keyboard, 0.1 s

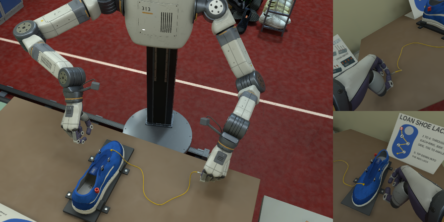R -246 950 679, 37 92 -14, -35 0 -94, 4, tips 17 33 106, 18 61 107, 6 43 74, -10 40 67, -21 39 60. L 171 1014 572, -22 97 4, 35 5 93, 0, tips 17 -38 106, 19 -52 108, 7 -44 66, -10 -42 59, -21 -41 53. Base. Camera 1945, 3 76 65, 100 -4 0

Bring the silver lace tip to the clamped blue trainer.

R> x1 L> a22 r8 w5 k1 j1
